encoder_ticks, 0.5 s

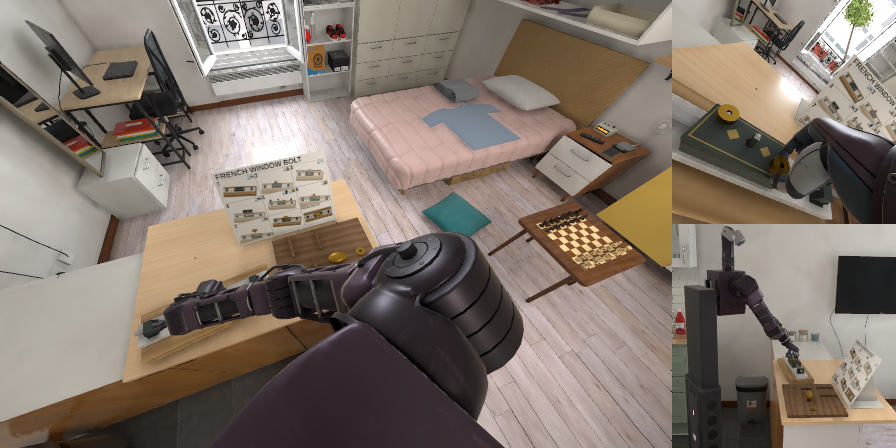R joints 36 -6 -63 52 -8 -77 95, 515 42 113, 0 1 -100, 83 -56 0, 10, tips 10 24 104, 13 56 105, 6 38 53, -9 36 47, -18 35 42. Torso joints 920. Base. Head -48 55. Camera 100 -55 810, 38 -43 -82, -74 -67 0
2462,1976,1329,2635,1961,1177,3123,10,10,24,104,13,56,105,6,38,53,-9,36,47,-18,35,42,920,0,0,2048,1503,2673

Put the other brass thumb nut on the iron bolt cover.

2530,2187,1151,2816,2240,1535,2636,13,11,23,104,13,57,105,5,37,53,-9,36,47,-18,35,43,920,0,0,2048,1503,2673
